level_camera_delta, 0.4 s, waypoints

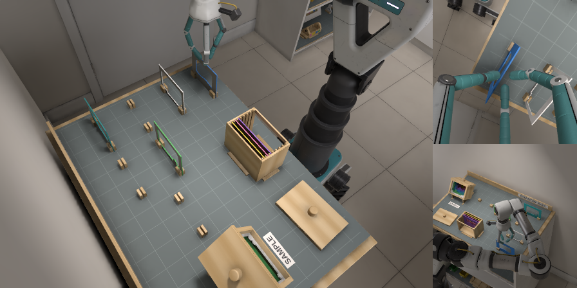R -8 675 732, 0 100 0, -81 0 -58, 17, tips 0 -15 199, 13 8 199, -13 7 199. Base. Camera 1656, 3 84 54, 100 -4 0

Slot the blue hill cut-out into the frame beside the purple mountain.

R496523508501500500501t500500500i500500500m501500500 B500500500
